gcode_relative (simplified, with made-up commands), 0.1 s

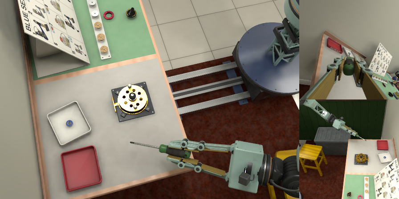R 889 528 127, 84 -49 -22, -30 -77 56, 29. Camera 1052 715 1050, -13 -37 -92, -96 27 3

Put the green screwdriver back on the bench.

G91 G1 X-3.0 Y-2.9 Z-11.2 A1.7 B-2.7 C5.0 S0.0
